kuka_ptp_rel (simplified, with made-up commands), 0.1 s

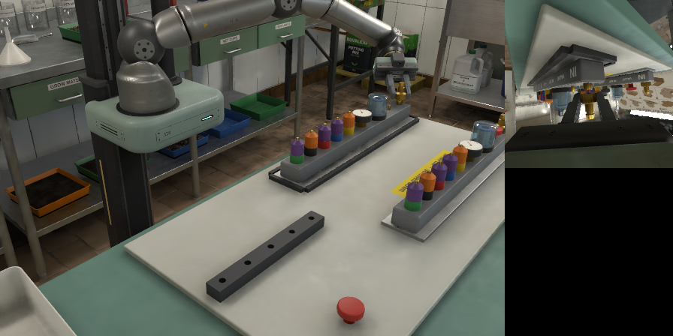R joints -60 71 0 47 -60 95 -57, 523 459 85, 59 -70 -40, 76 65 0, 28. Torso joints 529. Camera 1079 -722 542, -59 65 -48, 74 68 0

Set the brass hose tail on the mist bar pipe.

PTP_REL {A1 -0.02, A2 0.26, A3 -0.01, A4 -0.18, A5 0.02, A6 -0.03, A7 0.07}
GRIP(18.1)
